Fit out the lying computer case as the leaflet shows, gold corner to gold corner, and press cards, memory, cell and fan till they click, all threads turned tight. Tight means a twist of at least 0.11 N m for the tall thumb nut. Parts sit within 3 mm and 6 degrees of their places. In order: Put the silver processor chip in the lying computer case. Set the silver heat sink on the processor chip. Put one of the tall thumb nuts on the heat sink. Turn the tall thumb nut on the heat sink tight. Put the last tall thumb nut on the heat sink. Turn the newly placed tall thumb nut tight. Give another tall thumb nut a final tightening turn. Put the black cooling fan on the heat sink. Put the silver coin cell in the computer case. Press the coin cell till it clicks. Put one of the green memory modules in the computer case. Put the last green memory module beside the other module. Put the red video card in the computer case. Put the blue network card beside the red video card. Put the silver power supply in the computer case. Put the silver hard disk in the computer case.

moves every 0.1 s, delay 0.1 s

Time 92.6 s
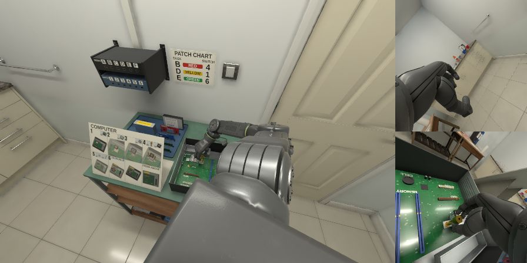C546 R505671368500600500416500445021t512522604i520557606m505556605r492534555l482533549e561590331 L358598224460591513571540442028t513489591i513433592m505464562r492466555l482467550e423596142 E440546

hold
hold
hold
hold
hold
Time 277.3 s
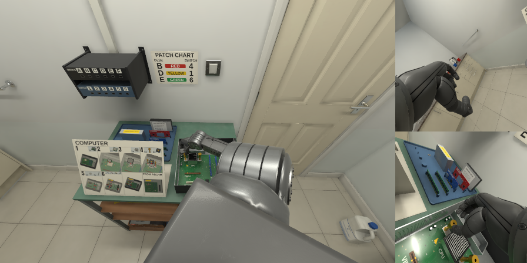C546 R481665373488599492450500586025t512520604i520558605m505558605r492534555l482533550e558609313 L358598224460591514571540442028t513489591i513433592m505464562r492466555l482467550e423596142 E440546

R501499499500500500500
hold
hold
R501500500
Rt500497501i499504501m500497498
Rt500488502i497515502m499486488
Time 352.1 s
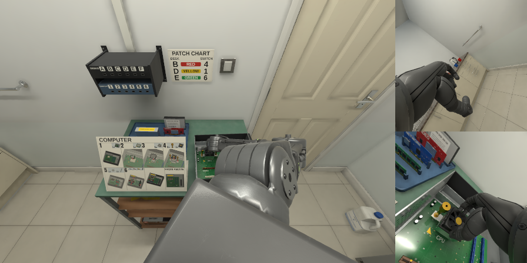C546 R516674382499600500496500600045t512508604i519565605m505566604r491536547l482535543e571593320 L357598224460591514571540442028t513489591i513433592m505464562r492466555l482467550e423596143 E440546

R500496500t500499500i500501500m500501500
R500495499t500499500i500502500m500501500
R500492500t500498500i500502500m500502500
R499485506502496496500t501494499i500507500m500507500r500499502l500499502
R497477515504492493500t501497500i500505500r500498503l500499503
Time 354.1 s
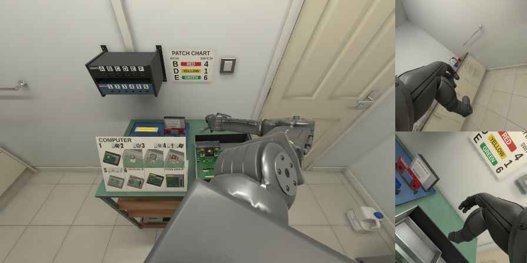C546 R517647405505596526478476594057t512504604i520574605m505573605r492534555l482533550e573580327 L358598224460591514571540442028t513489591i513433592m505464562r492466555l482467550e423596142 E440546

Rt500489500i494512500m499468477
Rt500487499i494511498m500471465
Ri496507498m501484471
hold
Rm500498494
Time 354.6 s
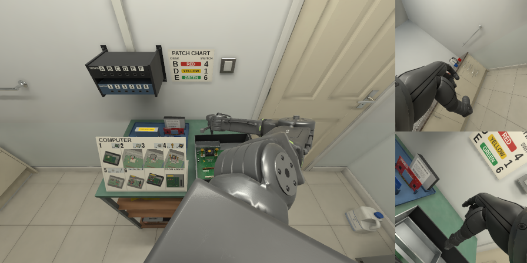C546 R517647405505596526478476594060t512490603i513589604m505537567r492534555l482533550e573580327 L358598224460591514571540442028t513489591i513433592m505464562r492466555l482467550e423596142 E440546

Rm500500495
hold
B506498507
B516495519
B528492534
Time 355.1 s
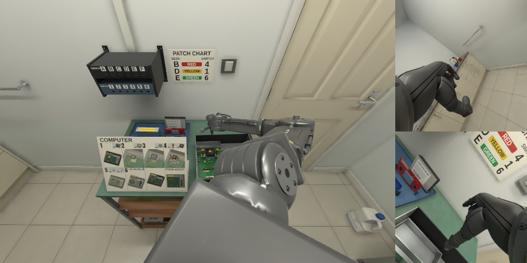C546 R516646406505596527478475594061t512490603i513589604m505537562r492534555l482533550e571580328 L357597225460590514571540442028t513489591i513433592m505464562r492466555l482467550e421596144 E440546

B539490547
B548488558
B555486566
B558485571
B560485574
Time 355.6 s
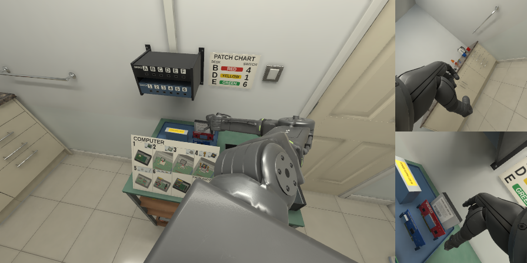C546 R517647405505596526478476594061t512490603i513589604m505537562r492534555l482533550e573580326 L357598224460591513571540442028t513489591i513433592m505464562r492466555l482467550e423596142 E440546

B559486573
B556486568
B550487560
B542489551
B532492539
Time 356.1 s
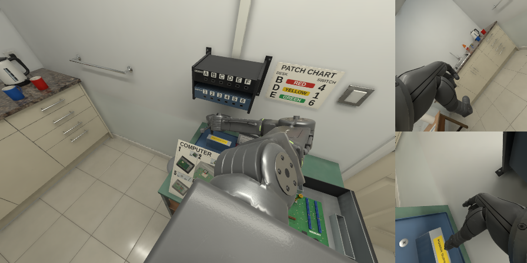C546 R517647404506596526478476594061t512490603i513589604m505537562r492534555l482533550e574580325 L358598224460591513571540442028t513489591i513433592m505464562r492466555l482467550e424596141 E440546

B520494525
B508497511
hold
hold
hold
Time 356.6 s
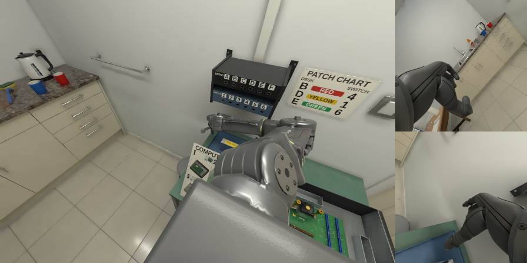C546 R517647405505596526478475594061t512490603i513589604m505537562r492534555l482533550e573580327 L358597224460591514571540442028t513489591i513433592m505464562r492466555l482467550e423596142 E440546

hold
hold
hold
hold
hold
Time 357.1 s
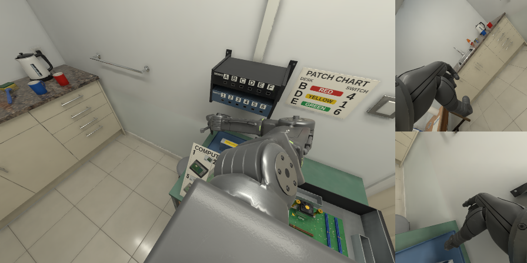C546 R517647405505596526478476594061t512490603i513589604m505537562r492534555l482533550e573580326 L358598224460591513571540442028t513489591i513433592m505464562r492466555l482467550e423596142 E440546

hold
hold
hold
R497505499499495496500t501507501i500497501
R494511498498490492500t501510498i500492501
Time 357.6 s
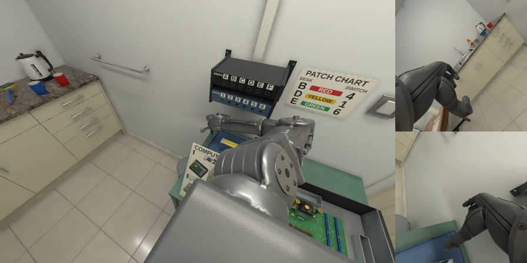C546 R516647405506596526476476594059t512492604i513588604m505537562r492534555l482533550e573580327 L358598224460591513571540442028t513489591i513433592m505464562r492466555l482467550e423596142 E440546

R491518496497484488500t500513493i499489496
R489522496496480485500t500513487i500489491
R488525495495477484500t500511489i500489487
R488526495494476484500t501511493i501490491
R489527494493476484500t501510497i501490495
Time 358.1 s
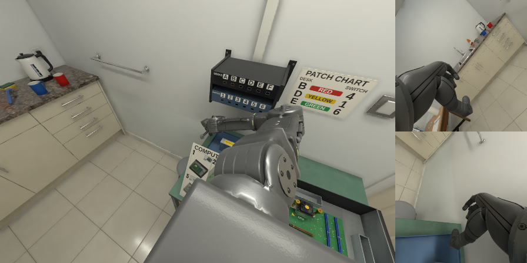C546 R512657403519595524446490584028t513512591i513569593m505537562r492534555l482533550e565574336 L358598224460591513571540442028t513489591i513433592m505464562r492466555l482467550e423596142 E440546

R491527494492476484500t500503499i499500500
R493527494491476485500t500509498i500493498m500500499r500500499l501500499
R495527493490475486500t500501500i501495500m500500501r500500501l501500500
R497529491490474487500m500500501r500500501
R498529490489474488500t500498501i500499500
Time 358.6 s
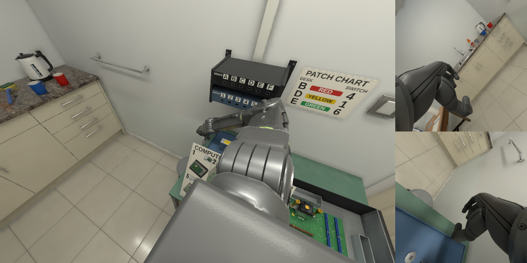C546 R509670401532592521420515558017t514519590i514560591m505537563r492534556l482533550e556576342 L358598224460591513571540442028t513489591i513433592m505464562r492466555l482467550e423596142 E440546

R502530489489473490500t500507499i501491497m500500498r500500498l500500499
R507529487489473493500t500501500i500499500m501500500r500500499l499500500
R517528484490473499500i500502501l500500501
R527525482492475505500m500500501r500500501l500500501e510524484
R537518481496481514500
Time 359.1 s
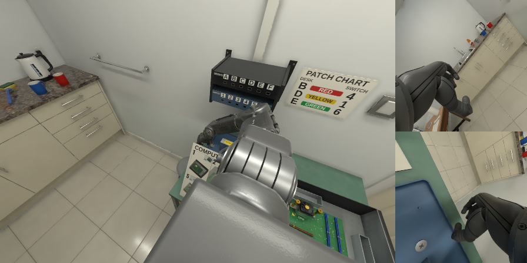C546 R514683395532593520406528520016t514520590i514559591m506537562r492533555l482533550e552583341 L358598224460591513571540442028t513489591i513433592m505464562r492466555l482467550e423596142 E440546

R545510481500489520500
R544501486503496522500
R537497491503501519500
R523497495503502512500
hold
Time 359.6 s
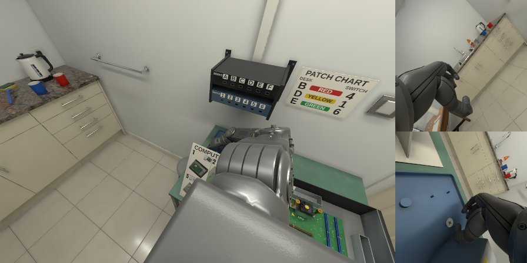C546 R528685391504597522401501512016t514519590i514560592m505537562r492533556l482533550e563593327 L357597224460591514571540442028t513489591i513433592m505464562r492466555l482467550e422596142 E440546

R502499499
hold
hold
hold
R501501498
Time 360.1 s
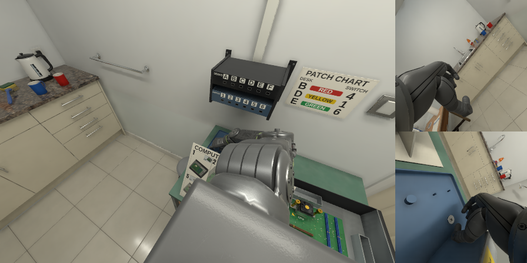C546 R529685390503597523401500513016t514519590i514560592m505537562r492533556l482533550e564593326 L358598224460591514571540442028t513489591i513433592m505464562r492466555l482467550e423596142 E440546

R500504499
R500506499
R499506499
R500506499
R500506499
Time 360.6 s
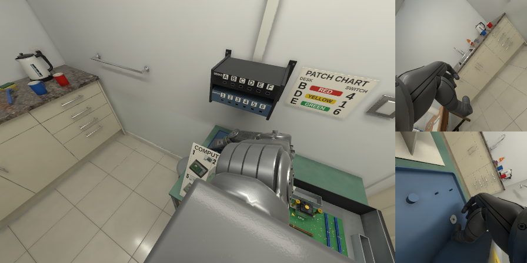C546 R529687390503597523401500513016t514519590i514560592m505537562r492533556l482533550e563596325 L358598224460591513571540442028t513489591i513433592m505464562r492466555l482467550e423596142 E440546

R500506499
R500506499
R500505499
R501504499
R500504499500500501500
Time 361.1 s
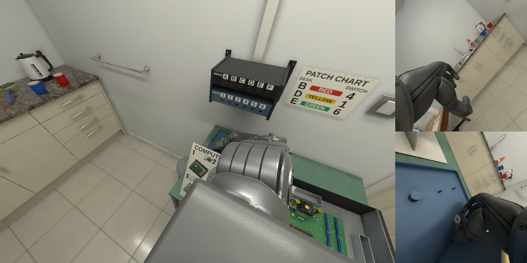C546 R529690390503597523401500513016t514519590i514560592m505537562r492533556l482533550e560598325 L358598224460591513571540442028t513489591i513433592m505464562r492466555l482467550e423596142 E440546

R501504499
R501504499
R501503499
R501499499
hold
